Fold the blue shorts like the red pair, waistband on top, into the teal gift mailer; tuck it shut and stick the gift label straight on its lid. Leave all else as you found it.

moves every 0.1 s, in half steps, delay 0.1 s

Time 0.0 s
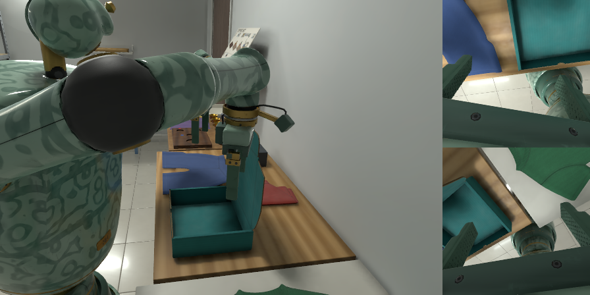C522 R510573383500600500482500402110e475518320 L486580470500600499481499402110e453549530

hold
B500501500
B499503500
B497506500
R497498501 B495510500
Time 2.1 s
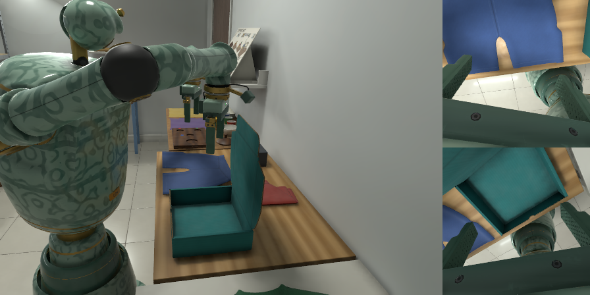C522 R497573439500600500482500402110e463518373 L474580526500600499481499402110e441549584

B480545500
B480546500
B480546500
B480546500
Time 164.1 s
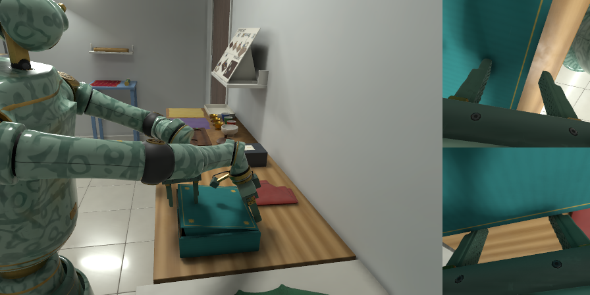C522 R531632447537593507482500598080e467565388 L476622436507600501402507482063e442581501

L498510499499500508500
L498512499500500504500
L498512499
L498512499e493516497
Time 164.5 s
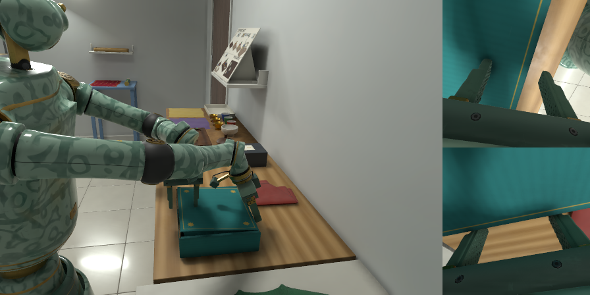C522 R531632447537593507482500598080e467565388 L476624436500600500402500482063e442582500

L497512501
L498512499
L500510500
L498508499
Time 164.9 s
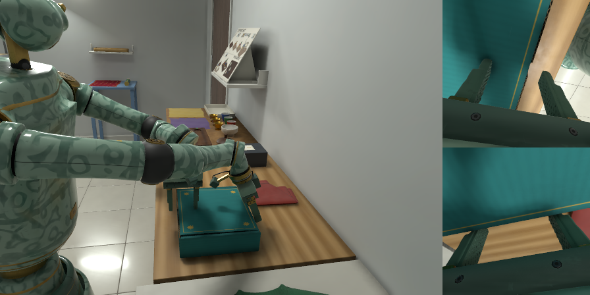C522 R531632447537593507482500598080e467565388 L476626436501600500402501482063e441584500

L497506501
hold
L500504500
hold
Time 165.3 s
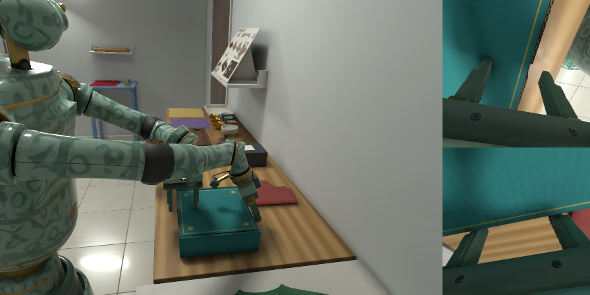C522 R531632447537593507482500598080e467565388 L476627436501600500402501482063e440585500

hold
L497504501
hold
L500504500
L500506500
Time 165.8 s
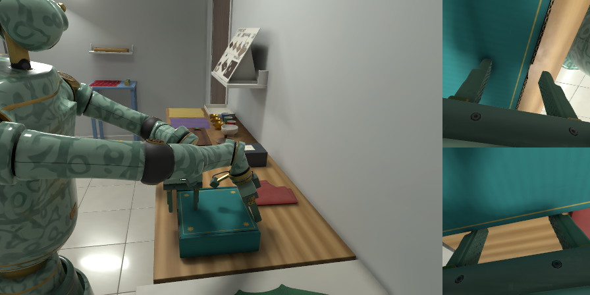C522 R531632447537593507482500598080e467565388 L476627436501600500402501482063e440585500

hold
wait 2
R500496500 L499498502
R501490498 L499492502
R503484499 L498480504
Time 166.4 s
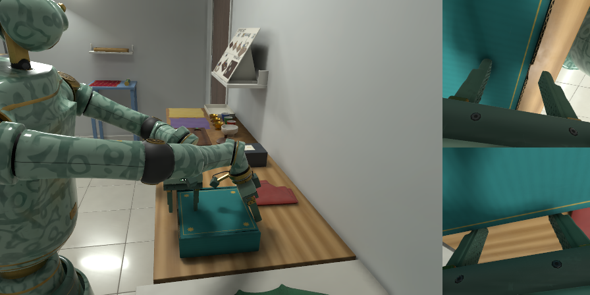C522 R531632447537593507482500598080e467565388 L476627436501600500402501482063e440585499

R503478499 L498472504501500498497
R503472499 L498468506
R503470499 L500466506501500498500
R501470498 L500468506502500496500
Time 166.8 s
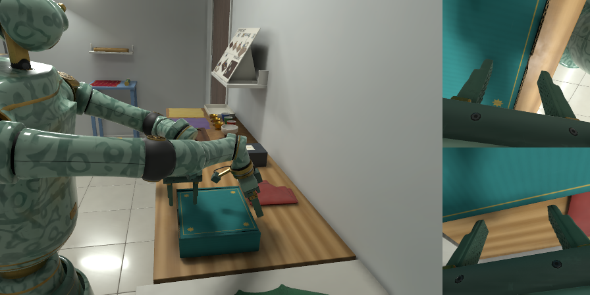C522 R532627447537593507482500598080e468562387 L475621437502600500402502482060e442581501

R502470496 L499474508500500496500
R502472496 L499478513500500496500
R502476496500500500497 L501482518502500496500
R500478494 L504484528503500493497e494498521
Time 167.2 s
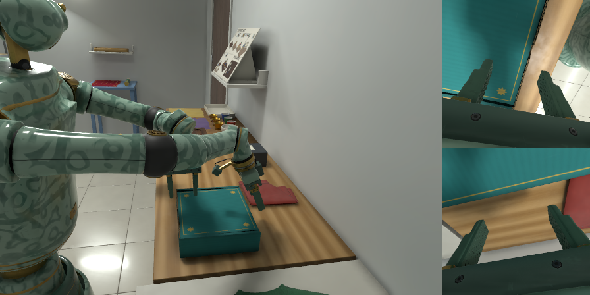C522 R533621446537593507482500598078e469559385 L476616440505600501402505482060e443577504

R500480489500500500496 L505486535502500490500
R499482482 L507486542503498488500
R497482475500500500496 L510486549503498488500
R497484471 L510486556503500486500
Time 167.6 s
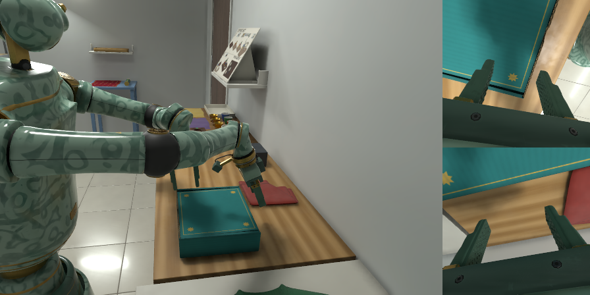C522 R533617444537593507482500598073e470557382 L477614446512599502402512482057e441576510

R497484466500500500496 L511486558504500484497
R496484462e509482456 L511488563504500484500e467510543
R495484459499500502497 L511490563502500484500
R494484456 L511490567503498482500
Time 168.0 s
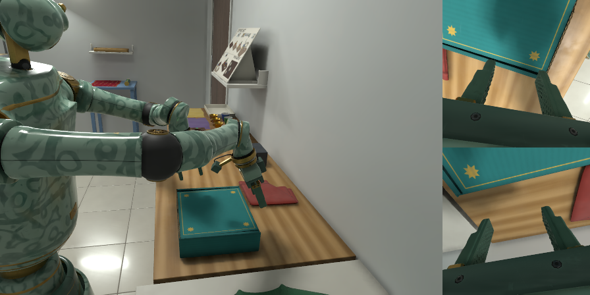C522 R532613436537593507482500598062e473554372 L480610461524597504405524482054e435577520

R494486456500500500496 L513492568506498481500
R495488455 L514494566506500481500
R495488455499500502496 L513494564505500483496
R495488455 L512494561505500483500e455518531
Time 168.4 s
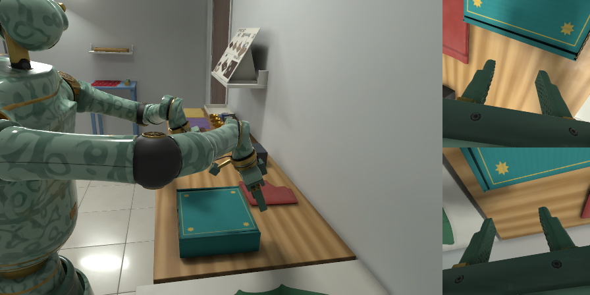C522 R531610426537593507482500598054e474551361 L483609476538592507409538482054e425580529

R494490456500500500496 L511496558505500483497e454520527
R493494458 L510498556505500483500
R494494461 L510500556503500482500
R495494465499500502500 L510502556503500482500
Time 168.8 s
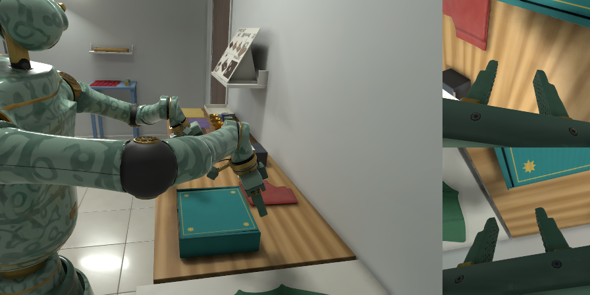C522 R530609416537593507482500598050e473550351 L486608489549586510415550484048e415583536

R493496465499500502496 L511504558504500480497
R492496462501500503500 L510504560504500480500
R492496462500500504500 L510504560505500478500
R492496462 L510504560505500478500
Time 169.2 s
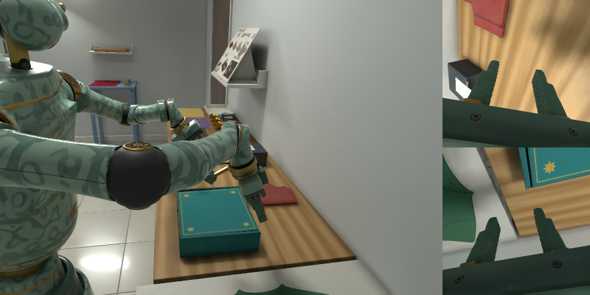C522 R529608408536593507482499598046e472549343 L489609502561578512423563485045e404584542

R491496459498500504496 L510506560505500478497
R491496458498500506500 L512506561505500478500
R491496458500500506500 L510508560505500478500
R491496459500500506500e492490473 L511508558504500480500
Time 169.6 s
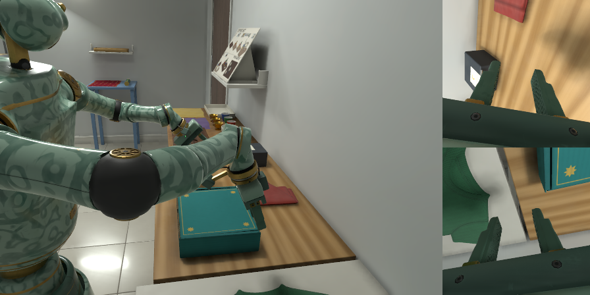C522 R527607400533594506482500598042e470549336 L492611515573567514435575487042e392582547

R491496459498500506495 L510508556504500480496
R491496459498500506500 L510508554504500480500
R490498461499500508500 L512508550504500480500
R491498464499500508500 L513508547504500480500
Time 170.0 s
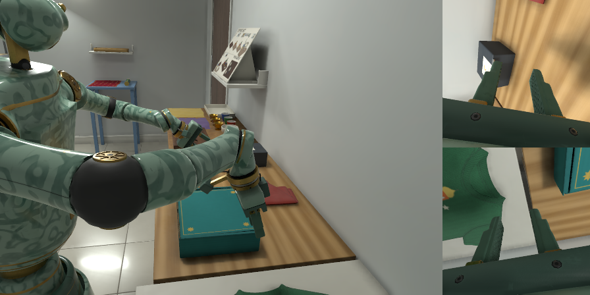C522 R525606391529596506481500598037e468547329 L494613527582555516446584489038e384580550

R490498466500502506496 L511510546503500482497
R491496468498502506500 L511508541504500484500
R493496469498500506500 L513508538504500484500
R494498472500500506500 L514508534502500484500
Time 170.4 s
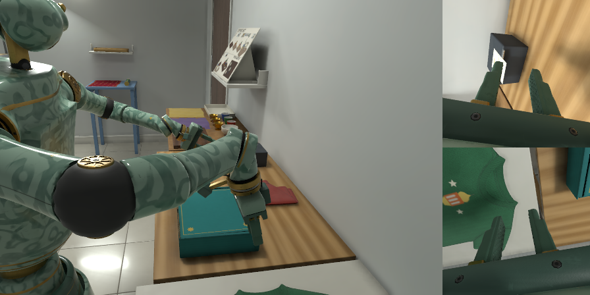C522 R524606384524597504482500598033e466547325 L497615537589543517458590492035e380580550

R492498477500500504496 L514508529502500486500
R494498482498500504500 L515508528503500486500
R496498483498500504497 L516510530503500486497
R496500488 L516512530503500486500
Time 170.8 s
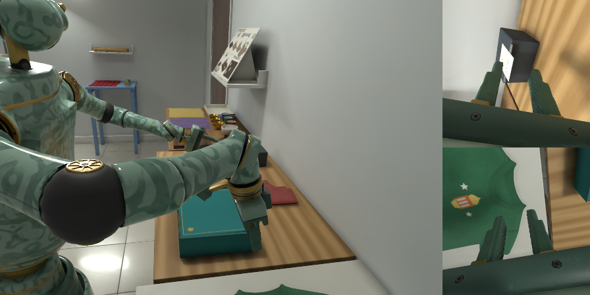C522 R522606379521598504482500598026e464547322 L501618544593533518468594494035e379584548

L516510528503500486500
R499498497 L517510527502500486500
L517512527502498486500
L514512525503498488500
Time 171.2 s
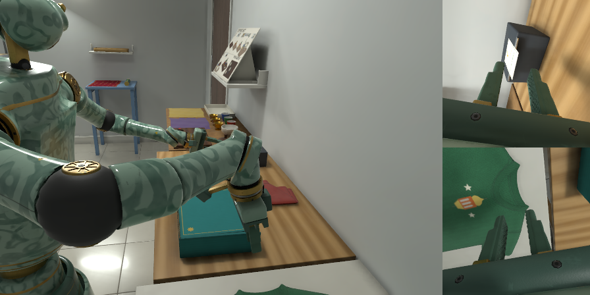C522 R522606378520598504482500598026e463547321 L505621550596523518477597495032e380592544

L512510522503500488500
L513508521503500488500
L512510518502500490500
L509508515501500492500
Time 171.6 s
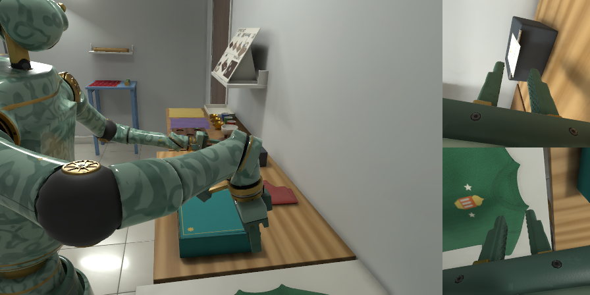C522 R522606378520598504482500598026e463547321 L508623555597515519486599497032e383601537

L506504511502500494497
L505502509502498496497
L502502505
hold
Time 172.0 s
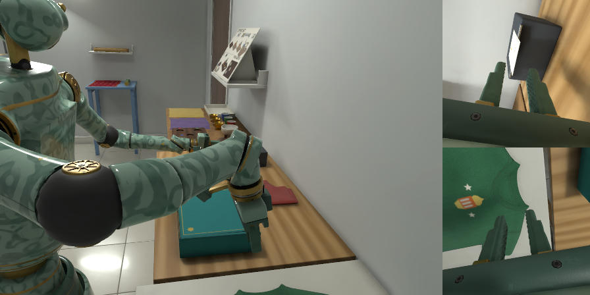C522 R522606378520598504482500598026e463547321 L509625557597511519489599498029e386605532

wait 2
L500498500
hold
L503498503
L507498505
L512498507
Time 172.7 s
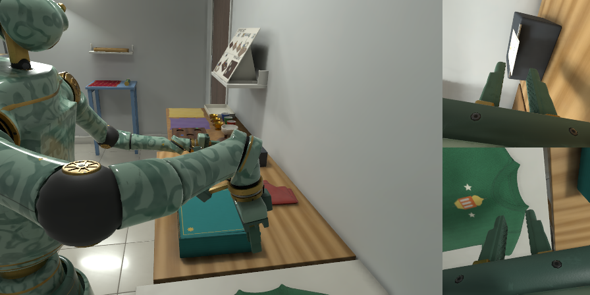C522 R522606378520598504482500598026e463547321 L510625558597511520489599498029e386606531

L516500509500500500497
L520500508
L520502510
L520500508
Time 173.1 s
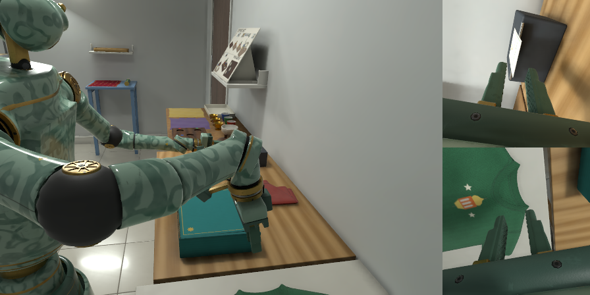C522 R522606378520598504482500598026e463547321 L513625559597511520489599498026e391605531

L519500508
L515500506
L513500505500500500497
L514500503
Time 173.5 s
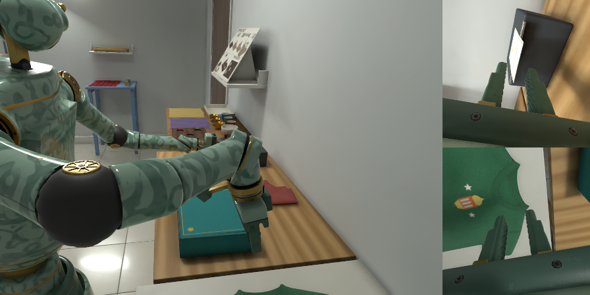C522 R522606378520598504482500598026e463547321 L517625561598511519489599498026e396604529

L514500503
L514498503
L512500503
L510500502
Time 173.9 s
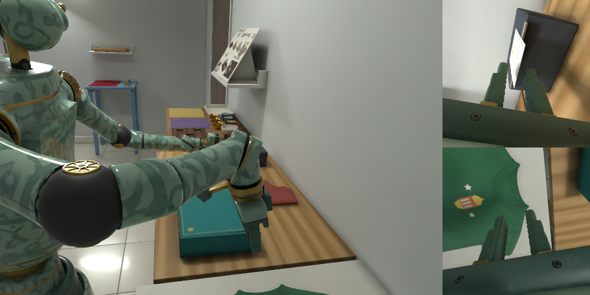C522 R522606378520598504482500598026e463547321 L521626562598511519489599498023e400604528

L509500504500500500497
hold
L504498502
hold
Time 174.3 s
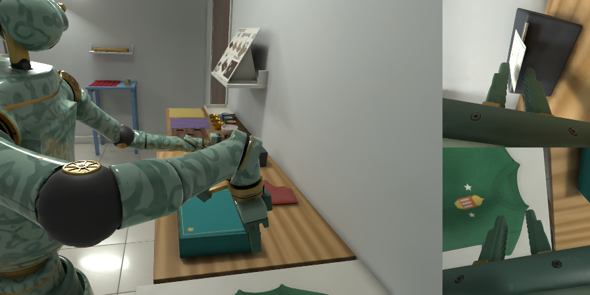C522 R522606378520598504482500598026e463547321 L523626562598511519490599498020e403603527

L500500500500500500494
L498500499
hold
hold
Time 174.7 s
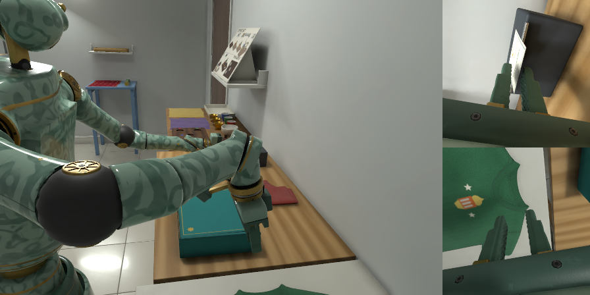C522 R522606378520598504482500598026e463547321 L523626562598511519490599498014e404603527

L500498500500498500495
hold
L498498499500500500497
hold
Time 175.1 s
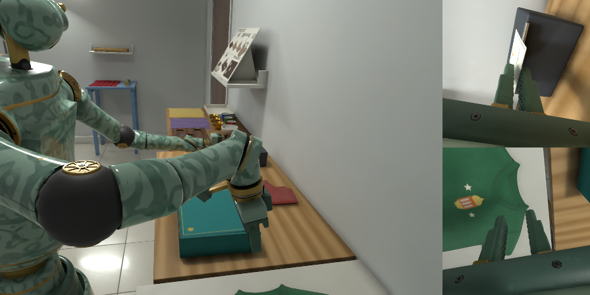C522 R522606378520598504482500598026e463547321 L524626562597511520490599498001e404603527

L498502499500500500497
hold
hold
L498500499498500504500
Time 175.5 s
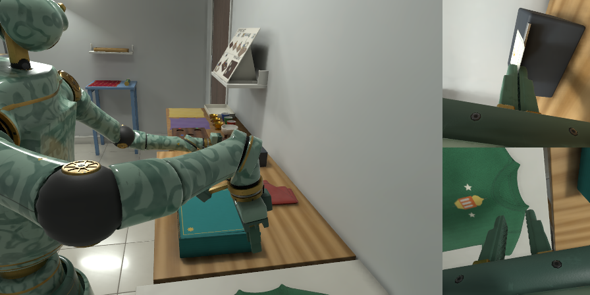C522 R522606378520598504482500598026e463547321 L524625562598510520490599498000e404603527

L500498500500500506500
L501494498498502510500
L501492498497502514500
L504488495498502516500
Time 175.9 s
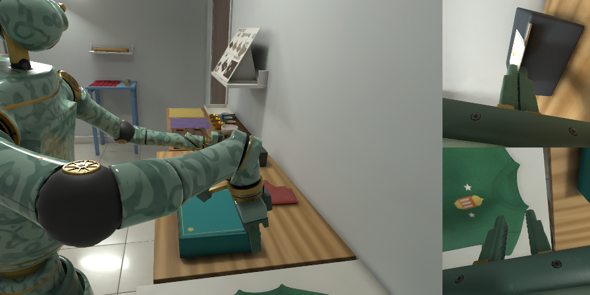C522 R522606378520598504482500598026e464547321 L524625562597516519484599497000e403600531

L503490499497500518500
L503488499496500516500
L498494504496500516500
L496492505497500514500
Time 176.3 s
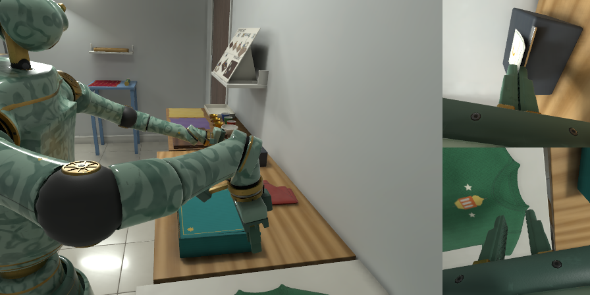C522 R522606377520598504482500598026e463547321 L525623561594528519473596494000e403586541

L498490506497500512500
L502490501497500512500
L502490501497500512500
L500490500498500510500
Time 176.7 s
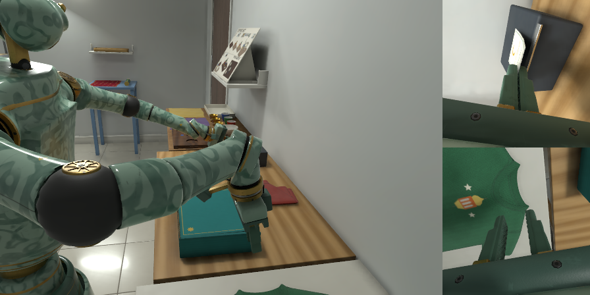C522 R522606378520598504482500598026e463547321 L525621562591537518464593493000e406575545

L501488503498500510500
L502488501498500510500
L503488499497500507500
L503488499498500506500
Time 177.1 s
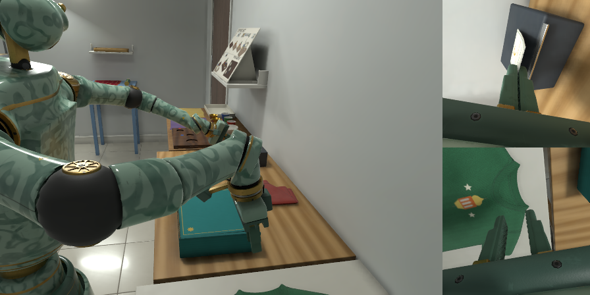C522 R522606378520598504482500598026e463547321 L525619563588543518458590492000e409567546

L502486501
L500486500501500503500
L500484500
L503480499499500502500
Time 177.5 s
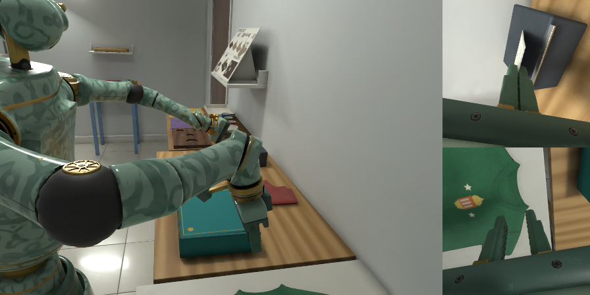C522 R522606378520598504482500598026e463547321 L526616563587545518456589492000e411562547

L501480498
L501480498499500502500
L500480500
L500482500e504474500
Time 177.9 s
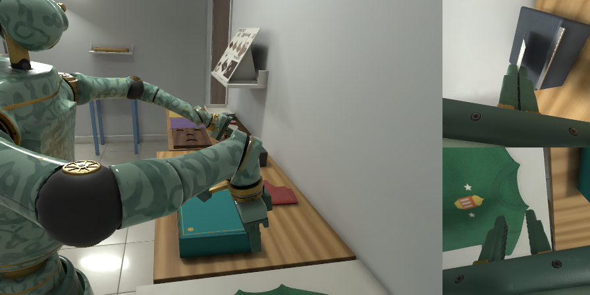C522 R522606378520598504482500598026e463547321 L526612563587546518454589491000e411557547

L500484500e504478500
L501488498e503486499
L500492500499500502500e503492499
Le500496500
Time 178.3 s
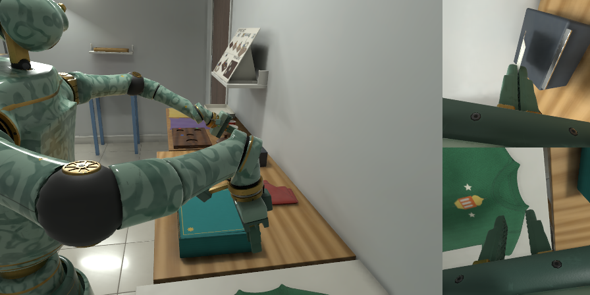C522 R522606378520598504482500598026e463547321 L527609563587547517454588491000e412553547

L498498499
hold
hold
hold
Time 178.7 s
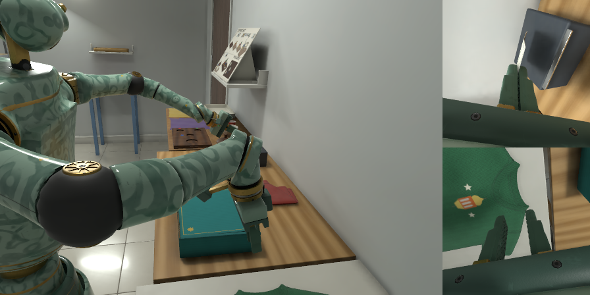C522 R522606378520598504482500598026e464547321 L527608563586547517454588491000e412553547

hold
L498498495
L497496490
L493494484
L490492477
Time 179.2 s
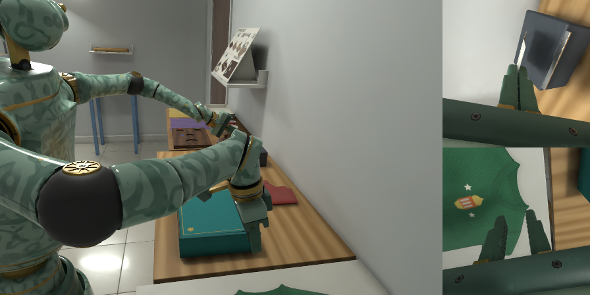C522 R522606378520598504482500598026e464547321 L526608562586547517454588491000e412553547

L490490468
L487490462
L487490458
L486490455
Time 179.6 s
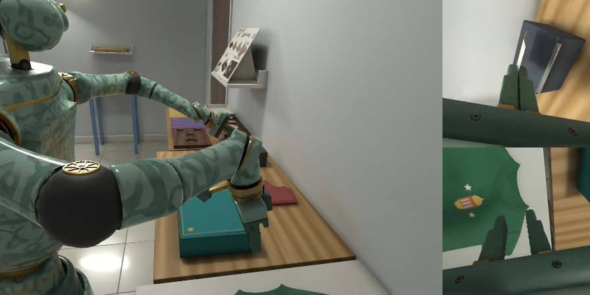C522 R522606378520598504482500598026e464547321 L524607555586547518454588491000e408553549

L484490450
L483490446
L483492446
L485492446e497496501
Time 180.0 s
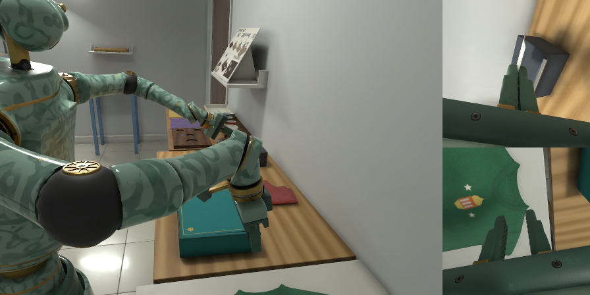C522 R522606378520598504482500598026e464547321 L521605546586547518454588491000e406553550

L485494446e500496500
L485496446e503500499
L483500446e505502498
L485500442
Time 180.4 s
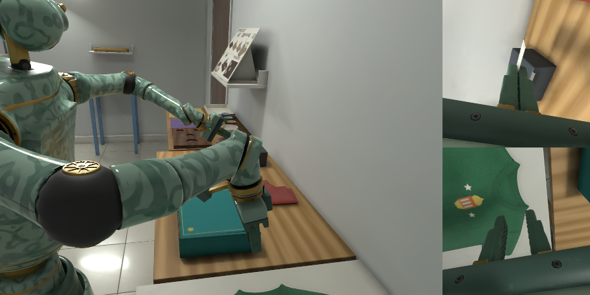C522 R522606378520598504482500598026e464547321 L517603533587547518454588491000e405553550

L484500439
L483500437
L482500432
L481502425500502500500
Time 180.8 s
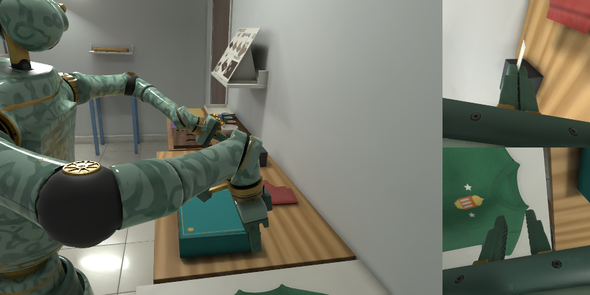C522 R522606378520598504482500598026e464547321 L514603522586547518454588491000e408554549

L481502425
L482500423501500498500
L481502421e538510477
L482502421e539510473
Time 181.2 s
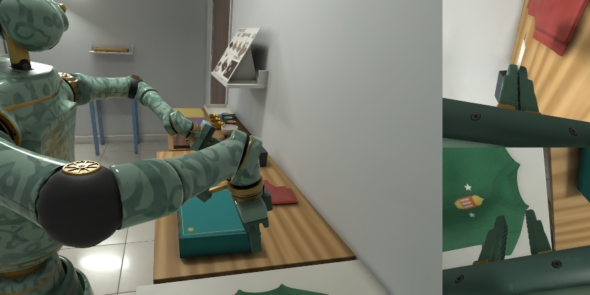C522 R522606378520598504482500598026e464547321 L509604504587547517454589491000e413557546

L482502423e541514469
L482504423e542518467
L483504426501502498500e540520465
L482504428
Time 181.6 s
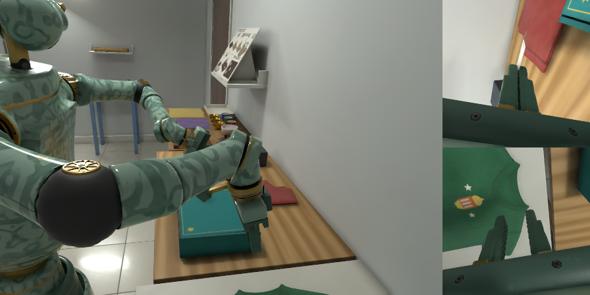C522 R522606378520598504482500598026e463547321 L505604489587546517455589491000e422560539

L482502432
L485502436
L486502440
L488504445
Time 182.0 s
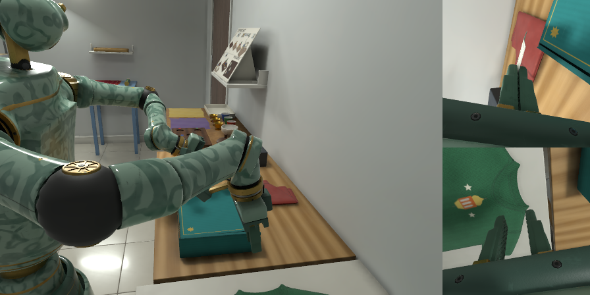C522 R522606378520598504482500598026e463547321 L501605472587546516455589491000e430565531

L488504450501500498500e527516461
L487506452
L489506454501502498500
L489508454
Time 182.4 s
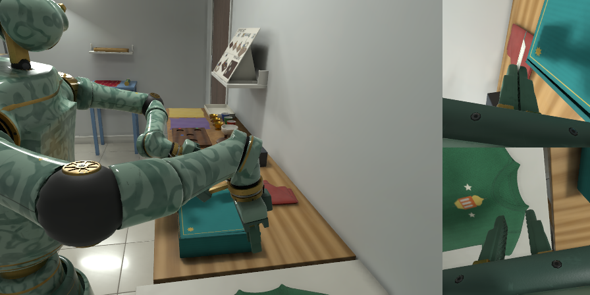C522 R522606378520598504482500598026e464547321 L498607460588545517456589491000e436569522

L489508454501500498500
L490508455501500498500
L490510455
L491510459501500498500e511518461
